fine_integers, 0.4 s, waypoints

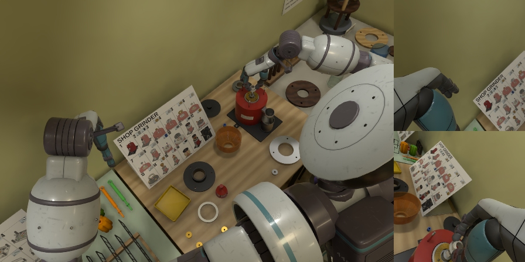R 666 -174 232, 0 0 -100, 56 83 0, 14, tips 21 41 153, 34 75 154, 9 76 155. L 517 480 509, 0 0 -100, -100 0 0, 119, tips 21 14 152, 30 -130 154, 6 -130 154. Base. Camera -4 361 1208, 51 -18 -85, -45 -89 -9
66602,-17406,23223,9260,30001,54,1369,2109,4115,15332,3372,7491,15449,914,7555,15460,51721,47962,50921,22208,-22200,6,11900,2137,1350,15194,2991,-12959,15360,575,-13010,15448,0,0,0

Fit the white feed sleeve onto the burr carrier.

66448,-17356,21850,9237,29910,227,0,2145,4990,15111,3282,7024,15317,892,7079,15273,51726,47963,50919,22208,-22199,6,11900,2136,1350,15194,2992,-12958,15360,575,-13009,15449,7,1,3
